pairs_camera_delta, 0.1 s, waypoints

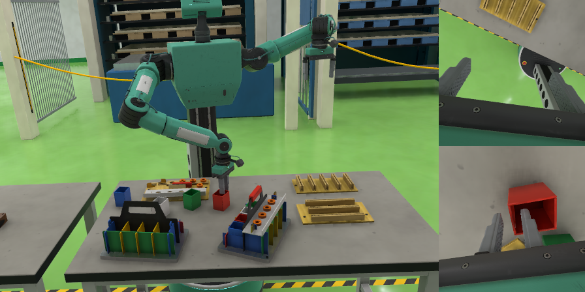R 21 185 1656, 5 94 34, -50 32 -81, 26. L 430 -304 1688, 5 94 34, -97 13 -21, 110. Base. Camera 815, -5 -94 -34

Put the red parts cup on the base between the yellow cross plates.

R: position x=+0 y=+4 z=+1 rotation rx=-0.1 ry=-0.3 rz=+0.1 | L: position x=+0 y=+0 z=+0 rotation rx=+0.0 ry=+0.0 rz=-0.1 | base forward=+0 left=+0 turn_left=+0.0
